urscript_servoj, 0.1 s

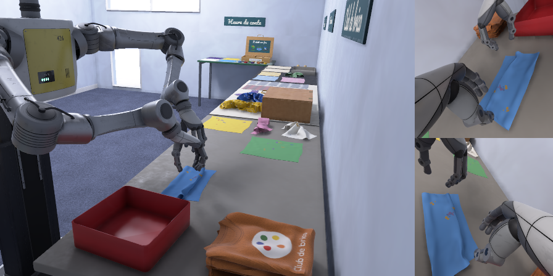R joints 56 34 -70 100 42 -54 37, 648 10 113, 0 0 -100, 70 71 0, 41, tips 14 22 134, 25 80 135, 6 79 135, -11 80 131. L joints 72 66 -109 118 16 -35 84, 582 199 113, 0 0 -100, -87 49 0, 42, tips 14 -21 134, 25 -80 136, 6 -79 135, -11 -80 131. Torso joints 781. Base. Camera 1042 -971 586, -30 90 -33, 95 33 3
servoj([0.9742, 0.5910, -1.2270, 1.7438, 0.7366, -0.9470, 0.6387]) # right
rq_move(153) # right
set_thumb([0.014, 0.022, 0.134]) # right
set_index([0.025, 0.080, 0.135]) # right
set_middle([0.006, 0.079, 0.135]) # right
set_ring([-0.011, 0.080, 0.131]) # right
servoj([1.2578, 1.1475, -1.9105, 2.0671, 0.2849, -0.6036, 1.4664]) # left
rq_move(151) # left
set_thumb([0.014, -0.021, 0.134]) # left
set_index([0.025, -0.080, 0.136]) # left
set_middle([0.006, -0.079, 0.135]) # left
set_ring([-0.011, -0.080, 0.131]) # left
set_torso([0.781])
set_base([0.000, 0.000, 0.0000])

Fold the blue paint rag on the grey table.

servoj([0.9734, 0.5933, -1.2271, 1.7445, 0.7380, -0.9464, 0.6370]) # right
rq_move(152) # right
set_middle([0.006, 0.080, 0.135]) # right
servoj([1.2610, 1.1492, -1.9119, 2.0654, 0.2939, -0.5936, 1.4640]) # left
rq_move(150) # left
set_middle([0.006, -0.080, 0.135]) # left
